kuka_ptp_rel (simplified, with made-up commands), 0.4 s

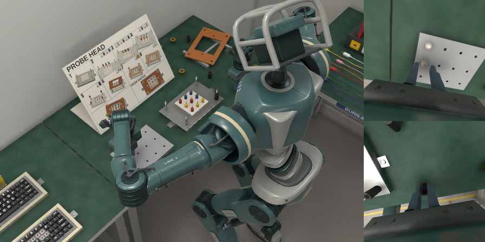R joints 71 60 -86 139 -106 88 -102, 292 -199 26, 0 0 -100, 0 -100 0, 16. L joints 113 79 -123 120 -92 79 -141, 361 360 53, 0 0 -100, 0 -100 0, 28. Torso joints 328. Base. Camera -385 871 1357, 43 -45 -78, -74 -68 -1

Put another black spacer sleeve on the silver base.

R: PTP_REL {A1 4.42, A2 -5.58, A3 3.79, A4 1.51, A5 6.99, A6 5.05, A7 6.35}
R: GRIP(0.0)
L: PTP_REL {A1 -0.03, A2 0.00, A3 -0.02, A4 -0.08, A5 0.02, A6 -0.04, A7 -0.08}
